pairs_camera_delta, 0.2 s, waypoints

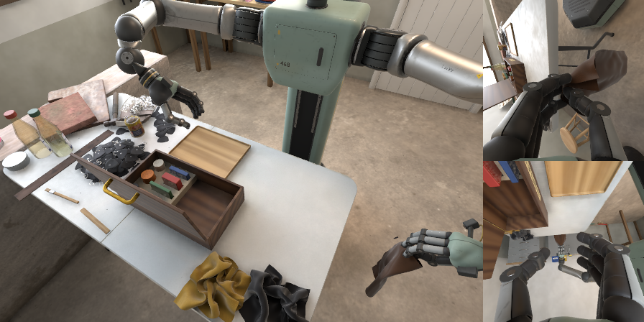R -156 -135 802, 70 66 26, 46 -70 55, 44, tips 0 -31 145, 23 30 147, 0 30 146, -23 30 147. L 438 224 665, -61 13 78, 55 78 30, 0, tips 0 8 145, 23 3 144, 0 -8 149, -23 2 144. Base. Camera 729, -4 -67 -74

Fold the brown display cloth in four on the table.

R: position x=+0 y=+0 z=+0 grip=+1 thumb thumb_x=+0 thumb_y=-1 thumb_z=+0 index index_x=+0 index_y=+0 index_z=+0 middle middle_x=+0 middle_y=+0 middle_z=+0 ring ring_x=+0 ring_y=+0 ring_z=+0 | L: position x=+0 y=+0 z=+0 rotation rx=+0.6 ry=-0.1 rz=+0.2 thumb thumb_x=+0 thumb_y=-11 thumb_z=-5 index index_x=+0 index_y=+0 index_z=+0 middle middle_x=+0 middle_y=+13 middle_z=-5 ring ring_x=+0 ring_y=+0 ring_z=+0 | base forward=+0 left=+0 turn_left=+0.0
